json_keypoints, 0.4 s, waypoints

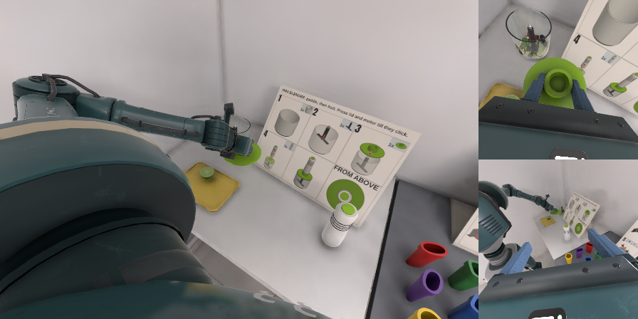R 357 -289 429, 18 94 -29, 98 -17 6, 110. L 450 453 144, 66 28 -70, 39 -92 0, 49. Base. Head 48 43. Camera 85 62 582, 49 54 -68, 74 -67 0
{"right": {"points": [335.5, -401.6, 464.1, 292.6, -278.1, 424.8, 420.6, -299.6, 432.6]}, "left": {"points": [371.2, 419.0, 227.6, 463.8, 420.7, 143.7, 436.5, 484.6, 143.7]}, "base": [0.0, 0.0, 0.000], "head": [0.833, 0.745]}

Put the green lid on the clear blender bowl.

{"right": {"points": [335.5, -401.6, 464.1, 292.5, -278.2, 424.9, 420.5, -299.6, 432.6]}, "left": {"points": [442.2, 509.4, 244.9, 530.1, 533.7, 161.4, 496.2, 582.7, 161.3]}, "base": [-0.1, 0.0, 0.000]}
